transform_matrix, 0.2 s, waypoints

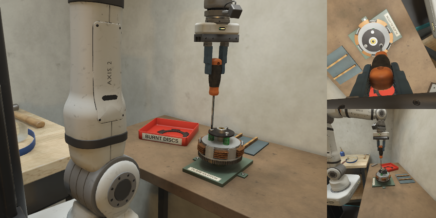R 434 57 290, -1 -2 -100, -95 30 0, 31. Camera -158 -445 384, 61 75 -26, 78 -63 2
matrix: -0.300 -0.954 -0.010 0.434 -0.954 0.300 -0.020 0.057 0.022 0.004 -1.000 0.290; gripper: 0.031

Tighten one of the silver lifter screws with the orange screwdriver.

matrix: -0.768 -0.640 -0.020 0.436 -0.640 0.768 -0.012 0.058 0.023 0.004 -1.000 0.287; gripper: 0.000
